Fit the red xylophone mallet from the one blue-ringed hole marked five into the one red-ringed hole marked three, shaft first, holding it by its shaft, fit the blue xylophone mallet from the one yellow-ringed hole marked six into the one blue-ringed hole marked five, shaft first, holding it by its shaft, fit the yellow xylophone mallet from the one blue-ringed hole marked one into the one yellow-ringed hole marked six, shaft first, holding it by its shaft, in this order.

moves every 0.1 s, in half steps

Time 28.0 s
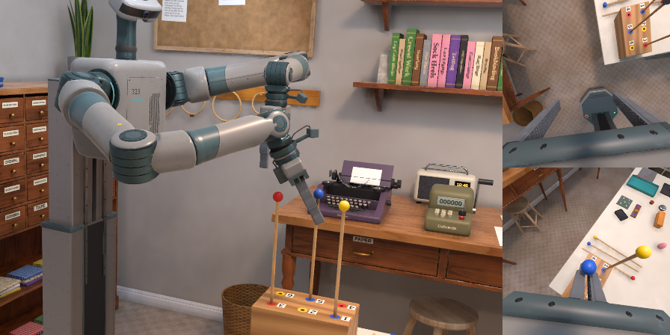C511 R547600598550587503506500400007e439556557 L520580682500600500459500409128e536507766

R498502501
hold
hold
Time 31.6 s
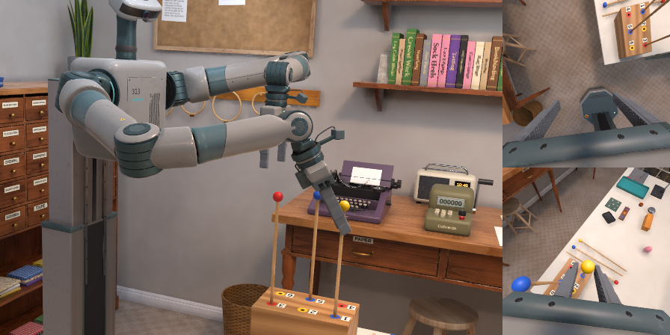C511 R559598575550587503507500400039e442553558 L520580682500600500459500409128e537507765

hold
hold
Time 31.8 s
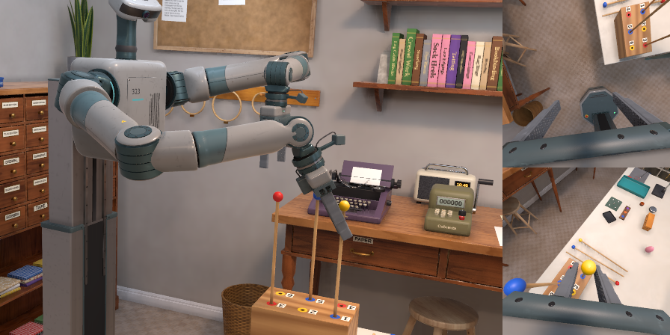C511 R559600575550587503507500400039e442554559 L520580682500600500459500409128e537507765

hold
hold
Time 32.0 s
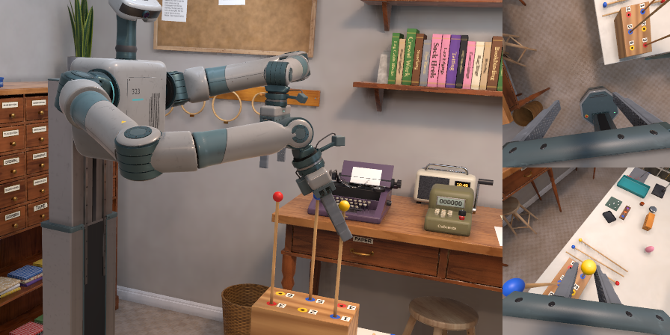C511 R559600575550587503507500400039e442554559 L520580682500600500459500409128e537507765

hold
R498498501500500500461
hold
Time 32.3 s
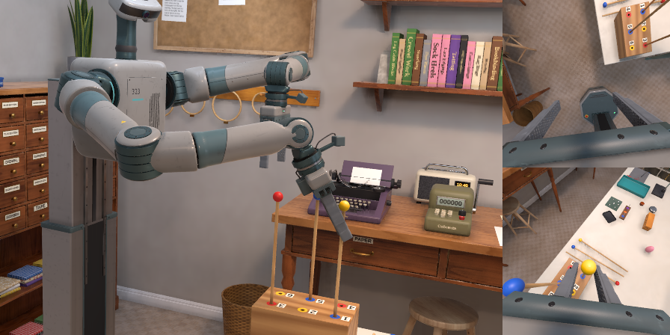C511 R559600575550587503506500400039e442554559 L520580682500600500459500409128e536507766

hold
hold
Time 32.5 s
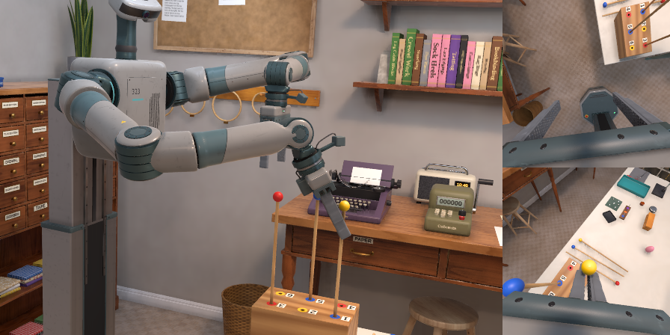C511 R559600575550587503507500400007e442554559 L520580682500600500459500409128e536507766

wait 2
R497488502
R497474502
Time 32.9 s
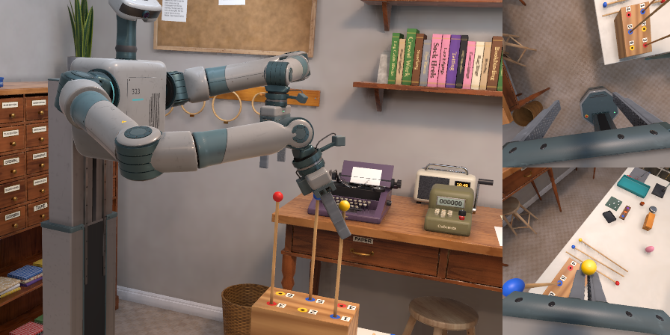C511 R559600575550587503507500400007e442554559 L520580682500600500459500409128e537507766

R497452502
R497426502
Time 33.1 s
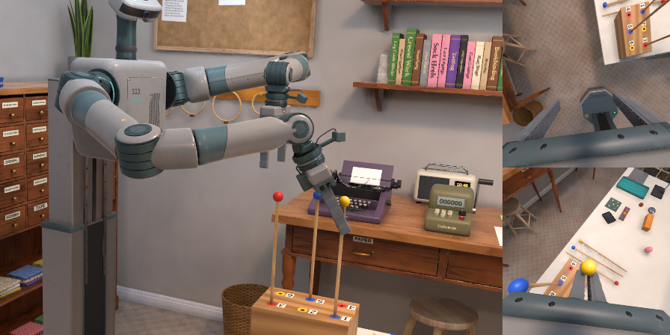C511 R559598575550587503506500400007e442553559 L520580682500600500459500409128e537507766

R500406503
R500392503
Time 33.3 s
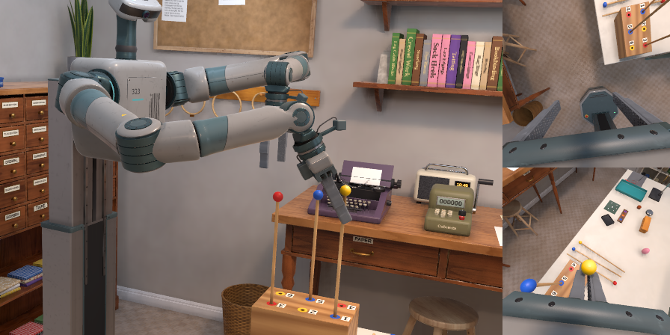C511 R559589575550587503506500400007e443550558 L520580682500600500459500409128e537507766

R498392504
R497398502
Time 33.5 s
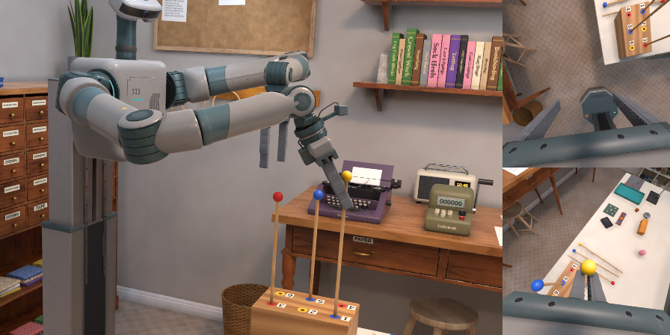C511 R559581575550587503506500400007e444545558 L520580682500600500459500409128e537507766

R489414509
R473434518
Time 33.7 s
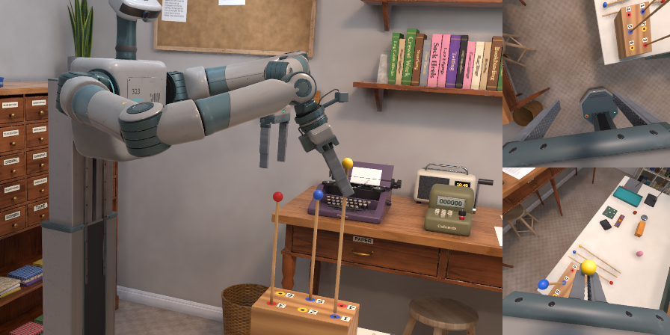C511 R559574575550587503506500400007e445541558 L520580682500600500459500409128e537507765

R456456531
R437470543
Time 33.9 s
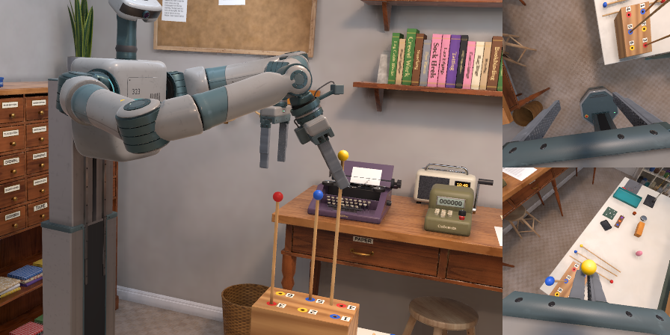C511 R556571578550587503506500400007e444540557 L520580682500600500459500409128e537507765

R427482553
R423488561e468512482
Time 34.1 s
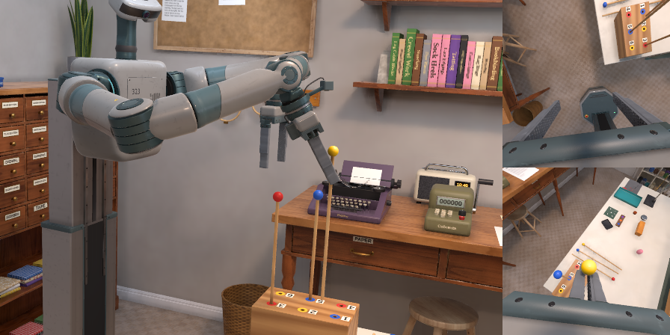C511 R551570580550586503506500400007e440539555 L520580682500600500459500409128e537507766

R424494566
R425498570
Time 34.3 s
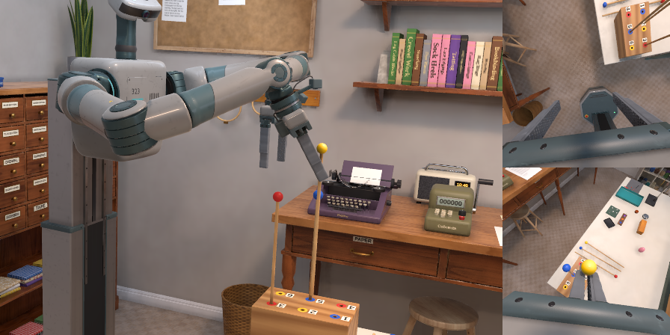C511 R544569586550586503506499400007e438540553 L520580682500600500459500409128e537507766

R429502572
R432506575
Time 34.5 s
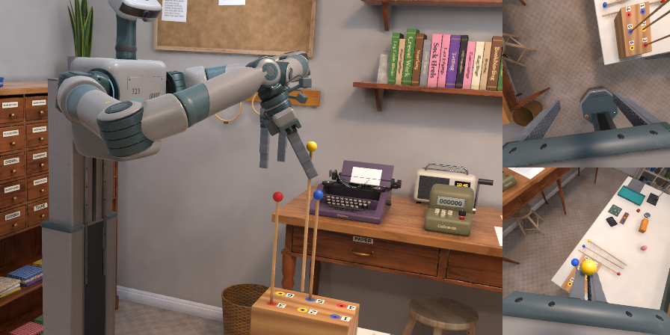C511 R539569592550586503506499400007e435541552 L520580682500600500459500409128e537507766

R436510574
R442512572
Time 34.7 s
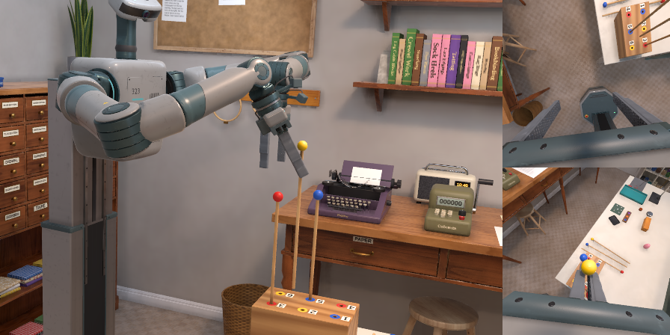C511 R534570597550586503506500400007e434542552 L520580682500600500459500409128e537507766

R451516565
R465520552
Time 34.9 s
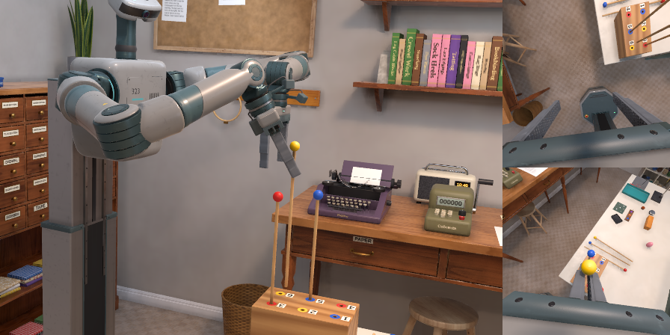C511 R531571601550586503506500400007e434542552 L520580682500600500459500409128e537507765

R475518537
R486512521
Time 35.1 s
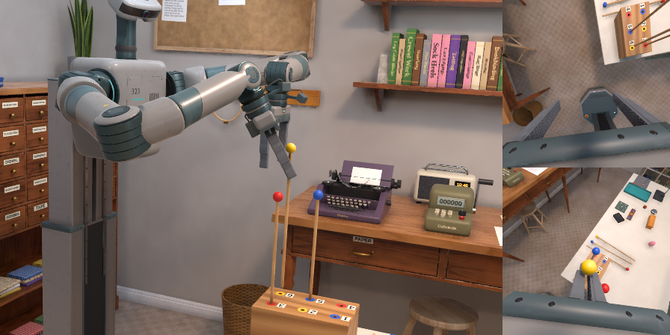C511 R529573605550587503506500400007e434543552 L520580682500600500459500409128e537507765

hold
hold
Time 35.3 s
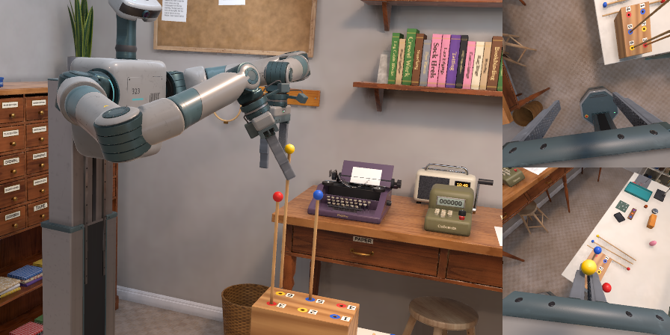C511 R528574606550587503506500400007e434544552 L520580682500600500459500409128e537507765

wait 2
R497500502
R498504501
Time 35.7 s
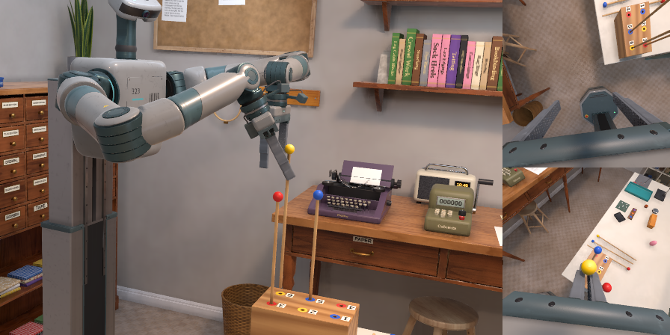C511 R528574606550587503506500400007e434544552 L520580682500600500459500409128e537507765

R498508501
R498510501
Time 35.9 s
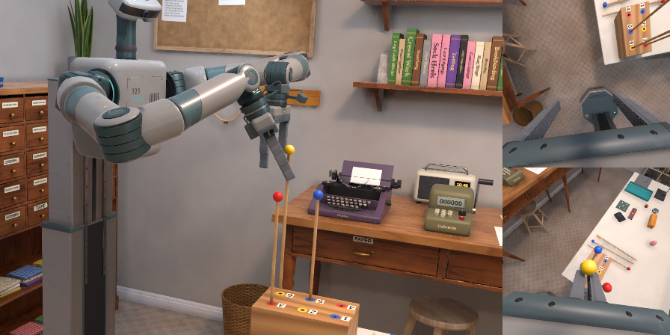C511 R528575606550587503507500400007e434544552 L520580682500600500459500409128e537507765

R498512501
R498512501
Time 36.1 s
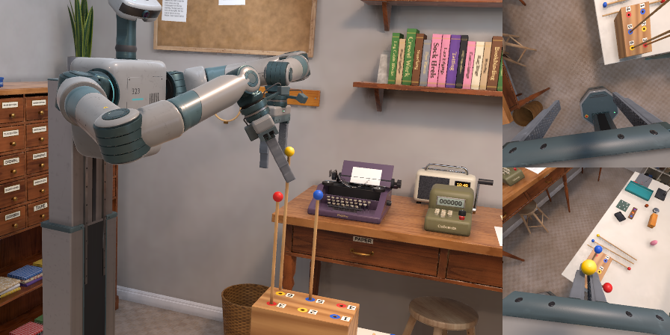C511 R528576606550587503507500400007e433545552 L520580682500600500459500409128e537507765

R498512501
R498512501
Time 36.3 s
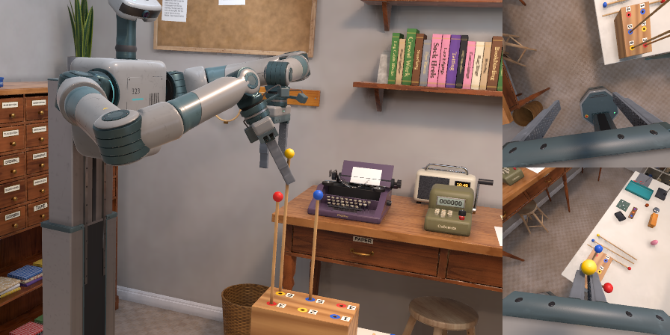C511 R528577606550587503506500400007e433546552 L520580682500600500459500409128e537507765

R497514502
R497514502
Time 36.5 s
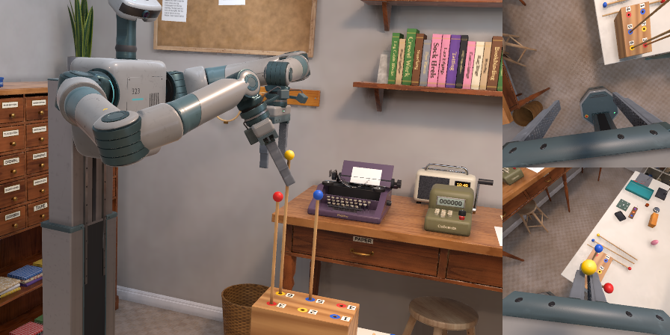C511 R528578606550587503506500400007e433546552 L520580682500600500459500409128e537507765

R497512502
hold
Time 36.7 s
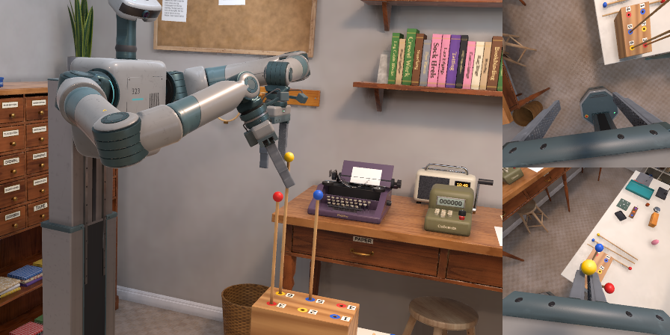C511 R528579606550587503507500400007e433547552 L520580682500600500459500409128e537507765

hold
hold
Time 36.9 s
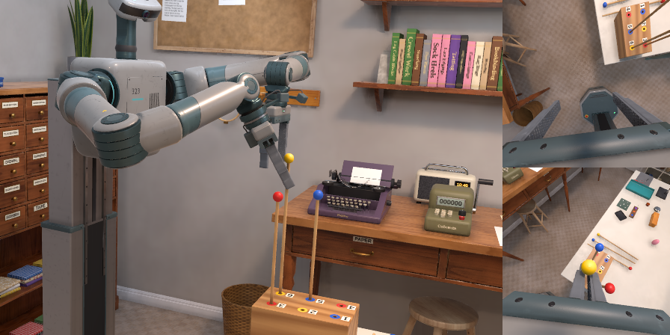C511 R528580606550587503507500400007e433547552 L520580682500600500459500409128e537507765

hold
R498518501
R498540501
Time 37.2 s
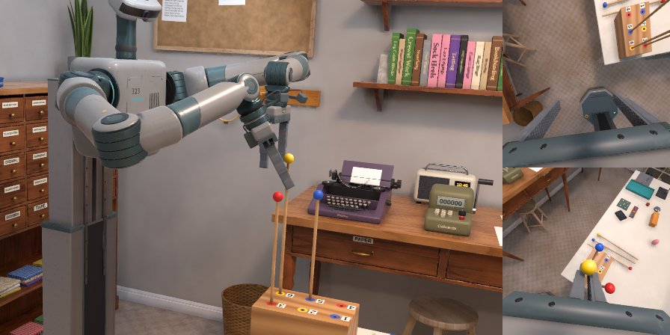C511 R528580606550587503507500400007e433547552 L520580682500600500459500409128e537507765

R498566501
R498580501
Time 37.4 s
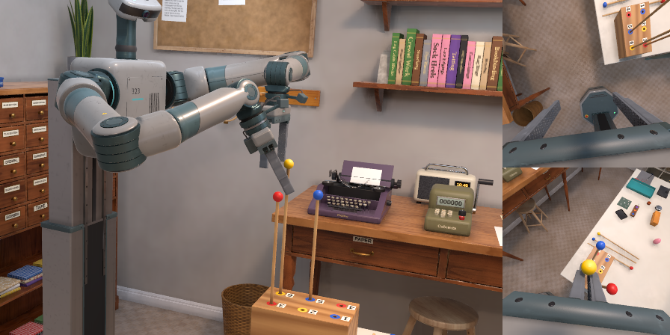C511 R528585606550587503506500400007e432550552 L520580682500600500459500409128e537507765

R497582502
R497576502
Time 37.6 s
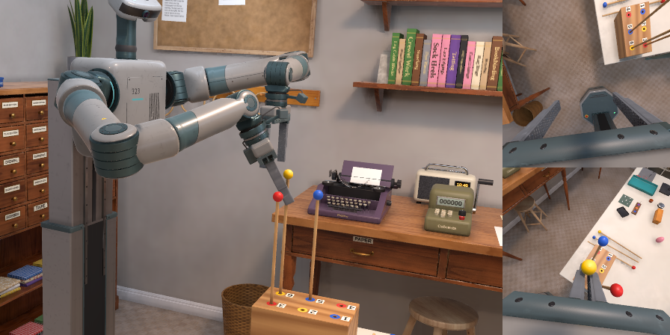C511 R528591606550587503507500400007e431553552 L520580682500600500459500409128e537507765

R497560502
R498544501
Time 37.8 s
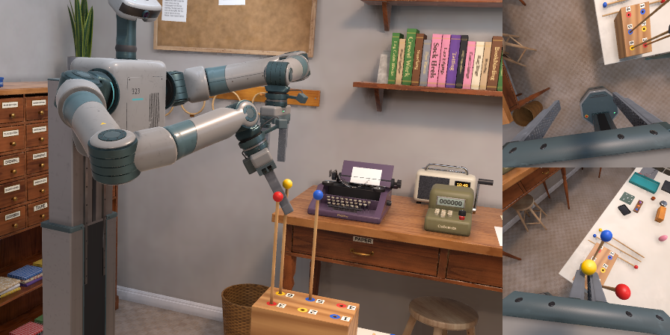C511 R528597606550587503507500400007e430556552 L520580682500600500459500409128e537507765

R498526501
hold
